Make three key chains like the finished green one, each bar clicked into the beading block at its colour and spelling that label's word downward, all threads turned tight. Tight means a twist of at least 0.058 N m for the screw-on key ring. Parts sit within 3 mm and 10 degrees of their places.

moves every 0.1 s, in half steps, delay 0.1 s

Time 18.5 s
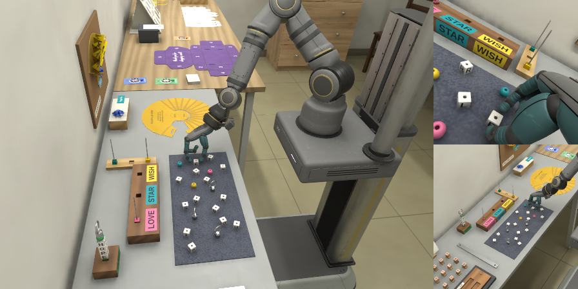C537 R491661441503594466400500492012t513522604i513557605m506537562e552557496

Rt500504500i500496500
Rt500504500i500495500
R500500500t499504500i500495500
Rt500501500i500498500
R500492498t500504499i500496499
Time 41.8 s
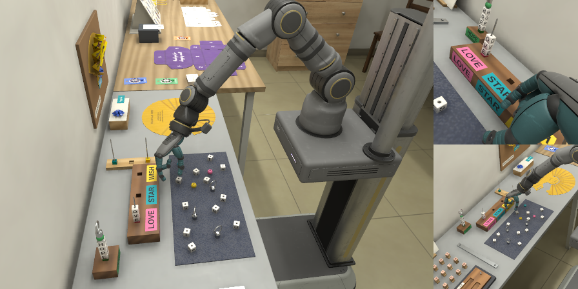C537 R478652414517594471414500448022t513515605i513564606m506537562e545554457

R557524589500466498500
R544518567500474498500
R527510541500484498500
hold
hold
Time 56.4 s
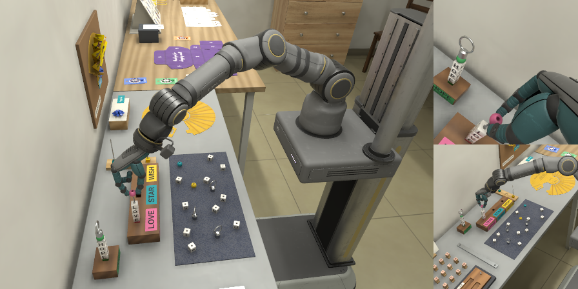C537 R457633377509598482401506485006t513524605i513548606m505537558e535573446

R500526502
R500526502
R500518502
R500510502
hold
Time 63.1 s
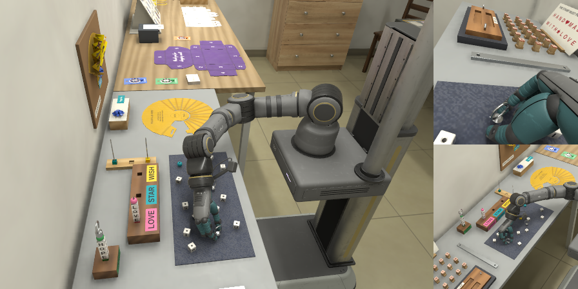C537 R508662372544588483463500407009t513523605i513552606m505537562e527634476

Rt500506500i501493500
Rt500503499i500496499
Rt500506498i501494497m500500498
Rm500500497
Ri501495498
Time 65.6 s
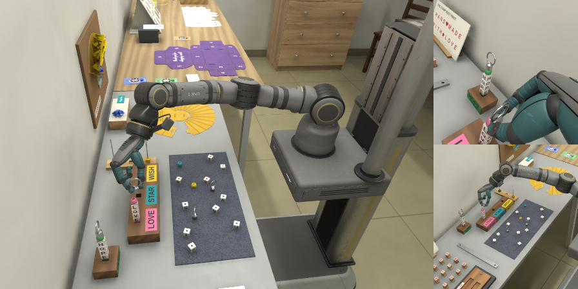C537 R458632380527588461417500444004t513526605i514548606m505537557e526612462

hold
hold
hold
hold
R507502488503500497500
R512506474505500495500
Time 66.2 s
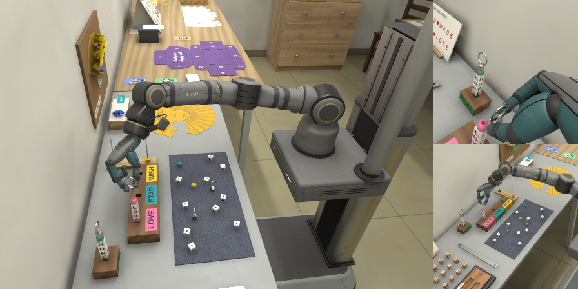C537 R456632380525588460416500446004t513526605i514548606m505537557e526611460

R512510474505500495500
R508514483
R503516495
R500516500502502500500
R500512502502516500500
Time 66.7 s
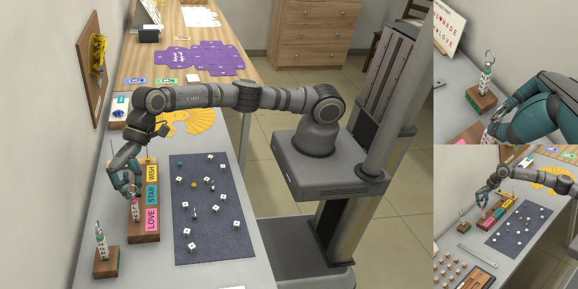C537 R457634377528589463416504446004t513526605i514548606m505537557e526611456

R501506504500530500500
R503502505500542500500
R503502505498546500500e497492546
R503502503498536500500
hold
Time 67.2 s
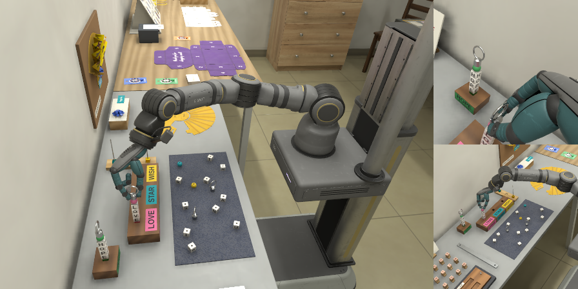C537 R458635377519589458406504465004t513525605i514547605m505537557e526611463

hold
hold
hold
hold
R500502500t501504499i500497499
R500504500t500501500i500499500
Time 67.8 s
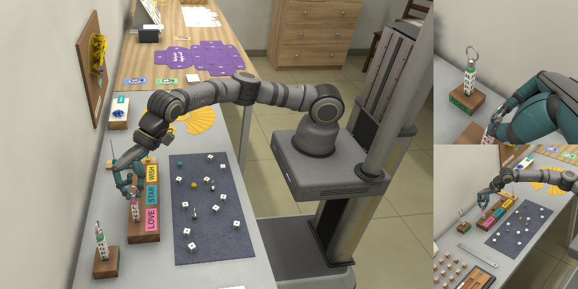C537 R458635377516588456404503472004t513525605i514547605m505537557e526610465

Rt500499500i500501500
Rt500499500i500501500
Rt500498500i500502500
Rt500497500i500503500
Rt500494500i499508500m500500501
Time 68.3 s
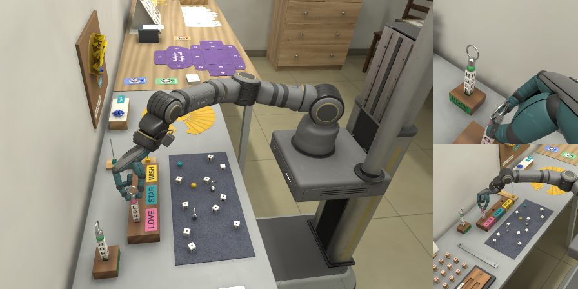C537 R458636377516588456404503471007t513523605i514549606m505537557e526611465

R501496506502500500500t500490500i499513500m500499503
R508490523512500507500t500487500i499517500
R514482540524500515500t500484500i500519500m500499503
R520476540533500518500i500514500m500500502
R526472529539500517500t500494499m500501502
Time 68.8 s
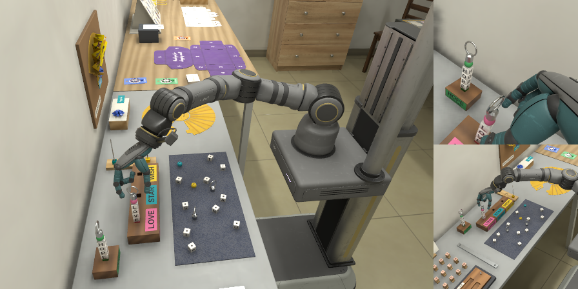C537 R459635381512592463404501472032t513508605i513569606m505536560e526609467

R525474516543500514500
R522476507543498514500
R519484501542500512500
R520490497540500513500
R528494495531500509500
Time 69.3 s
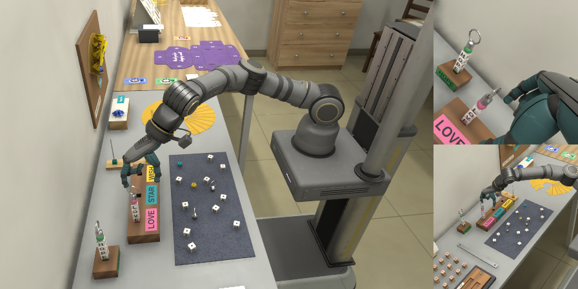C537 R463631384503599489404500471039t513504604i513574606m505537562e528600464

R537496491
R539496484
R536498479
R524498471
R513500468
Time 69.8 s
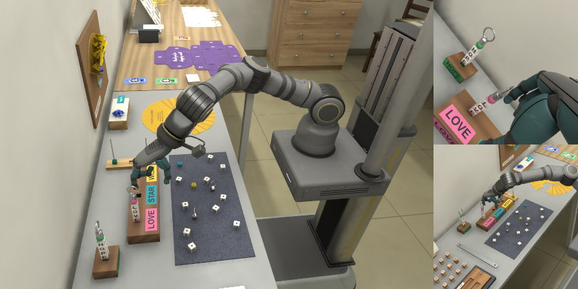C537 R469631381500600500404500471039t513504604i513574606m505537562e530596460

R498500468
R486500470
R473500482i501502499
R467500494
R468500510i500503499
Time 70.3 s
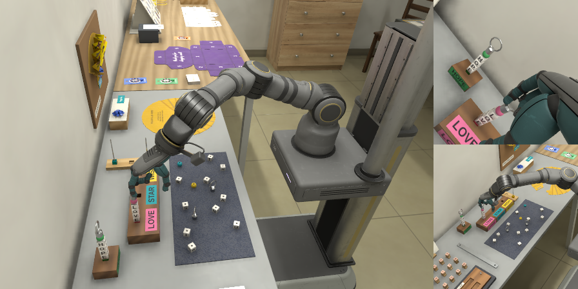C537 R468631376500600500404500471038t513504604i513573605m505537562e531597454

R474498521
R485498531
R498498533e492502535
R512498532
R523500525
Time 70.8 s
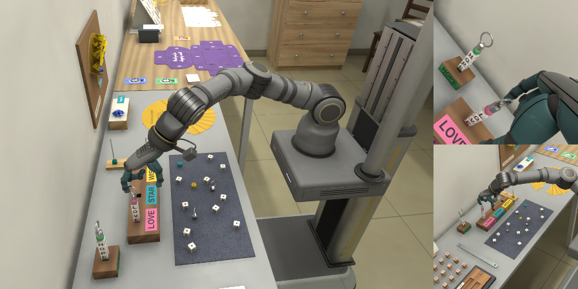C537 R464631380500600500404500471040t513504604i513575605m505537562e530598455

R530498513i499500501
R532498498
R527498485i499498501
R520500474i500496500
R506500467i501495500
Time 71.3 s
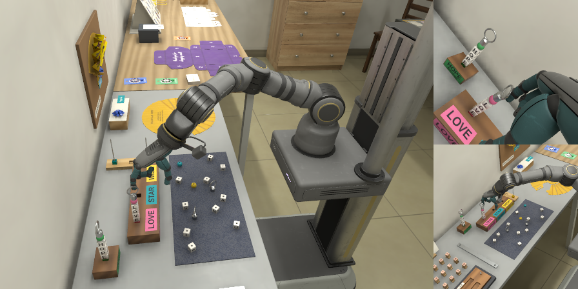C537 R469631381500600500404500472041t513504604i511578605m505537562e530597460

R494500467
R479500474
R470500487i501501500
R468500504
R469500516i501502500
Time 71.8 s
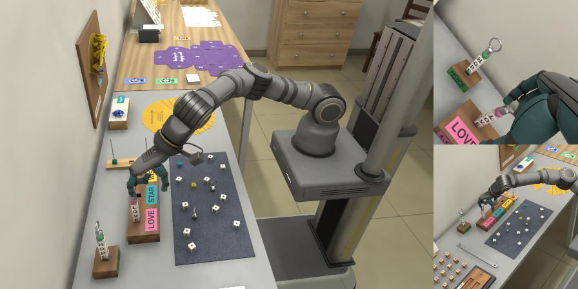C537 R467631376500600500404500471038t513504604i513572605m505537562e530598453

R480498526
R490498533i500503500
R506498533
R518498531i499503500
R527498518i499502500
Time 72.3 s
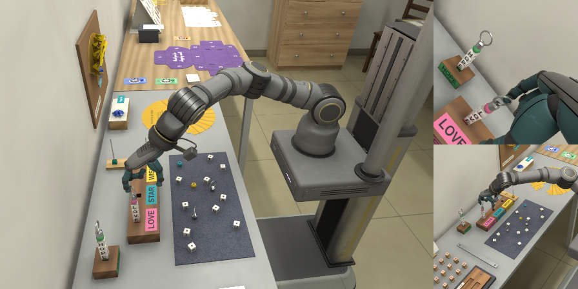C537 R465631380500600500404500471039t513504604i514575605m505537562e530598456

R533498506
R531500490i499499500
R524498480
R513498470i500497500
R499500465i501496501
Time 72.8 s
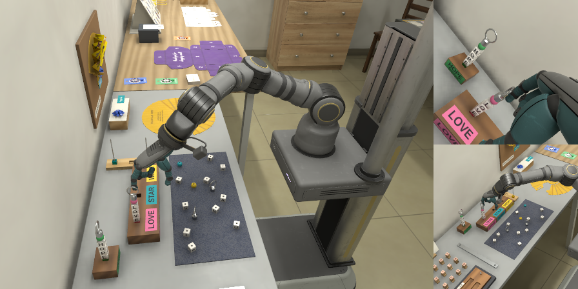C537 R469631381500600500404500472041t513504604i511577605m505537562e530596460

R486500468
R472502480
R468500496
R468500510i501501499
R475500523i501502499
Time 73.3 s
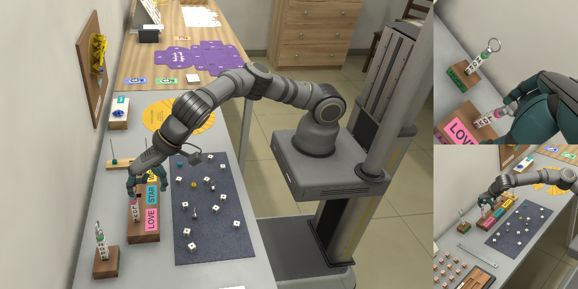C537 R466631376500600500404500471038t513504604i513572606m505537562e531598453

R485500531i500503499
R498498533
R512498532i499503500
R522498523e497496538
R530498513i499501500
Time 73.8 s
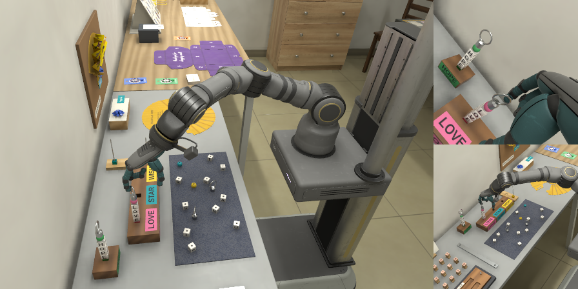C537 R465631381500600500404500471040t513504604i513576605m505537562e530598457

R532498498
R529498484i499498500
R518498475
R509498469i501496501
R497500472i502496501
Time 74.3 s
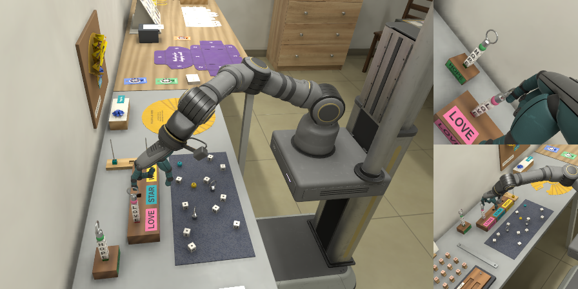C537 R469630380500600500404500472040t513504604i510577605m505537562e530597459

R491500473i503497501
R485502481i503500500
R483504488i503503500
R484502496i502506500
Ri502509500
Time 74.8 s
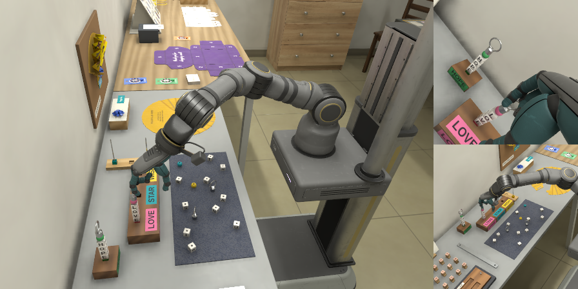C537 R468630376500600500404500471035t513504604i513567606m505537562e530598454

Ri501511499
Ri501513499
Ri500515499
Ri500515499
Ri499516498
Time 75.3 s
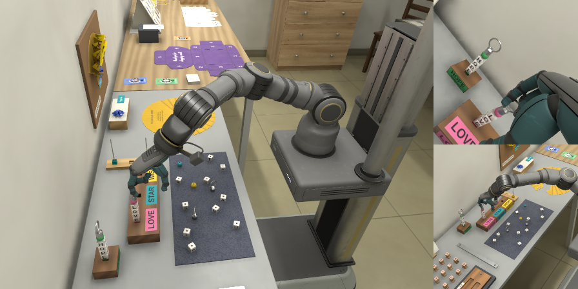C537 R468630376500600500404500471036t513504604i514569606m505537562e531598453

Ri499516498
Ri499517498
hold
Ri499516497
R496500501t500507501i499498500
R500500502i500492500
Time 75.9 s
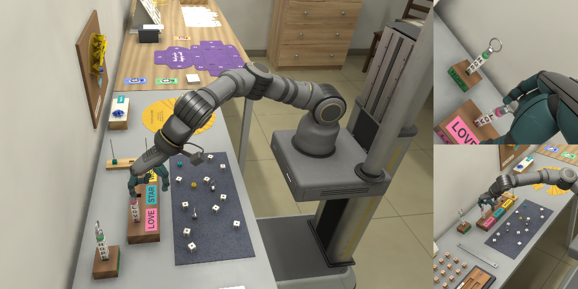C537 R468630376500600500404500471038t513504604i513572606m505537562e531598453

R506496500t500506500i500496500
R513488501i500496500
R510474506t500503500i500496500
R499460519498502500500t500503500
R476464545494502500500t500504500
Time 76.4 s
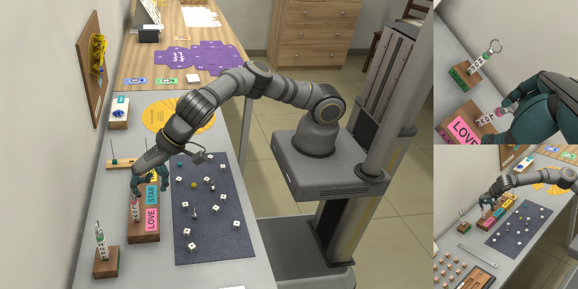C537 R469629376500600500404500471027t513511604i513566606m505537562e531597454

R455486575489504497500i500496499
R437512602484504496500t500507499i500492498m500500498
R427528619480506495500t500501500i500501500m500500501e483530597
R423534627480506495500i500503500m500500501e488538598
R421534629478508495500i500504501e492542591
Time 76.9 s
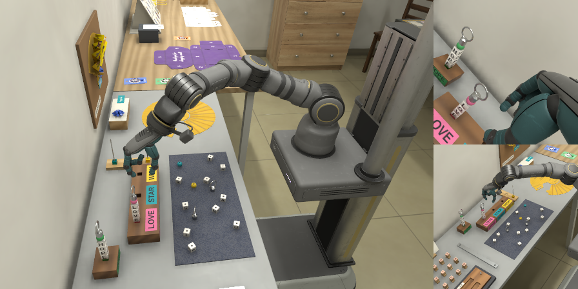C537 R461627389502600493404500474018t513517604i513559605m505537561e529597465

R421536629479508497500e496544581
R421536629479508497500
R421536629481506497500
R419536630480506495500
R421540629480506495500
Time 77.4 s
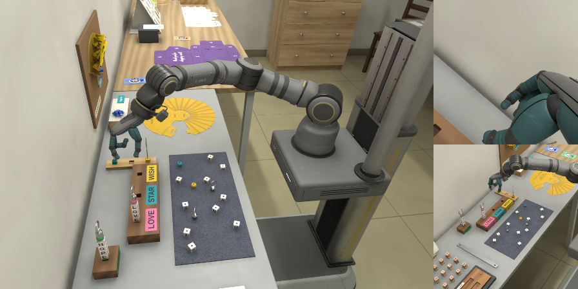C537 R446634413504598479402499478022t513515605i513563606m505537563e528606480

R421544627480508495500
R430558615481508497500
R443578595481508497500
R459586568483506498500
R475580541487504499500
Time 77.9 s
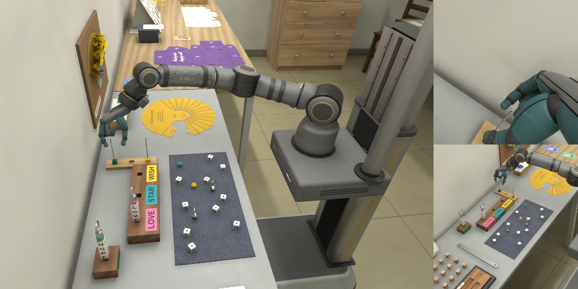C537 R432644436506594466402500482022t513515605i513563606m505537563e528614483

R489560521491504498500
R496534509496502499500
hold
hold
hold
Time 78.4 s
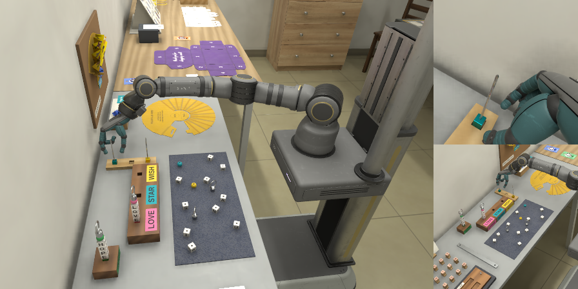C537 R429655441506591460401500484022t513515605i513563606m505537563e527620483

hold
hold
hold
hold
R502500500
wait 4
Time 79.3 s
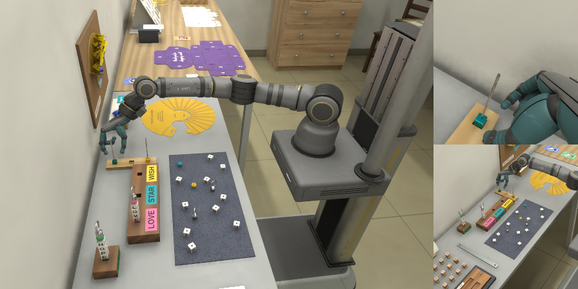C537 R429655441506591460401500484022t513515605i513563606m505537563e527620484

R501510489500498500500t500506500i500495500
R503520479
R503526472i500494500
R506526474t500505500i500494500
R504518483t500504500i500494500
Rt500504500i500494500
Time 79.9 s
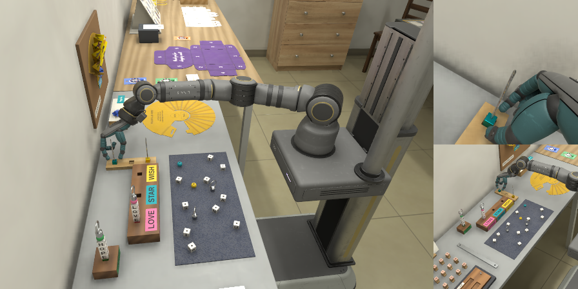C537 R429658437507591460401500484013t513521605i513557606m505537563e527622483

R501504496t500504500i500494500
Rt500504500i501494500
Rt500505500i501494500
Rt500503500i501494500
Rt500505499i501494498m500500499
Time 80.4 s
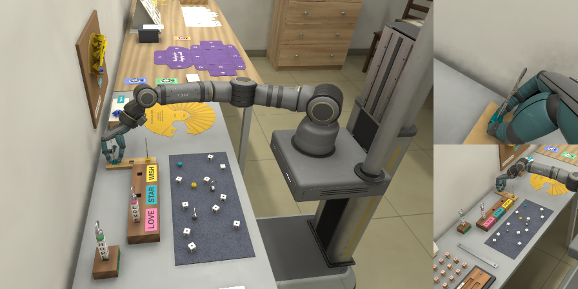C537 R429660436507591460401500484004t513526605i514549606m505537563e527623483

Rt500509497i501490496m500500497
Rt501513495i502487494
R502494500t501511496i502489495m500500497
R503468497t500506498i501493498m500500497
R509440487t500505499i501495498
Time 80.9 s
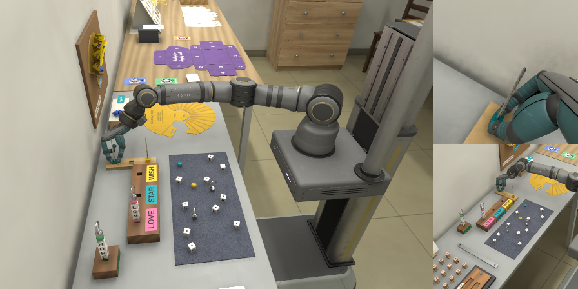C537 R429660436507591460401500484002t513527604i514548606m505537560e527623483

R530434457507500494500m500500497
R553448425514500490500i501494498
R571472398521500484500m500500498e498464482
R580490385525500483500t501507498i501493498
R578500385524502482500t501508497i501492497m500500498
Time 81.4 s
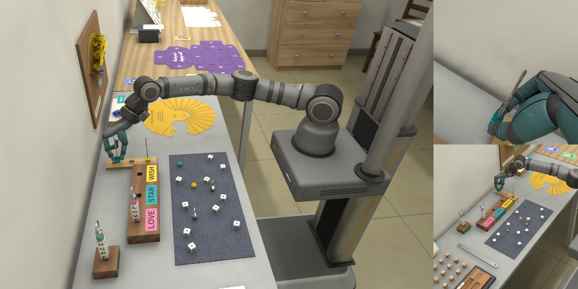C537 R436651427510593465401505484003t513527605i514548606m505537556e527616483

R573502395523502484500t501509497i501491497
R562504410519502487500t501508498i501492497m500501498
R553504425516502488500t501506498i501494498
R541502442512500491500t501505499i501495499
R530502457509500494500m500499501
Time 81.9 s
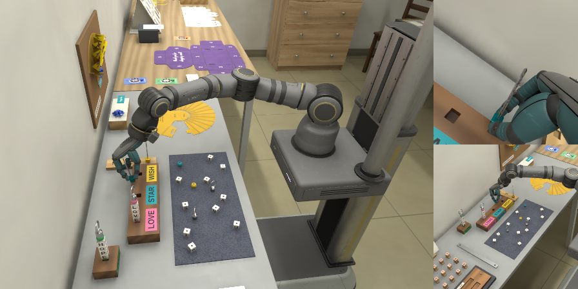C537 R450651407520596479402517486004t513527604i513548605m505538554e526611473

R518500475
Ri501494498
R503498497
hold
hold
